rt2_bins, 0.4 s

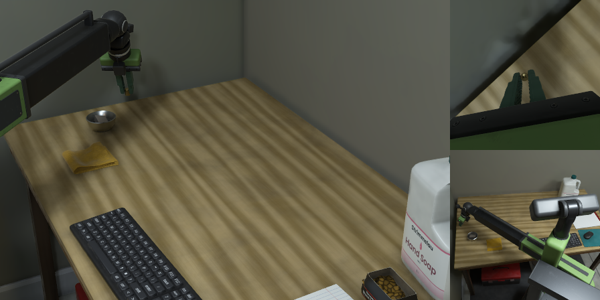R 111 992 68, -7 40 -92, 98 17 0, 15. Camera 886 -944 948, -21 86 -47, 97 23 -1

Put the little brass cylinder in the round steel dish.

0 112 73 128 127 128 167 233
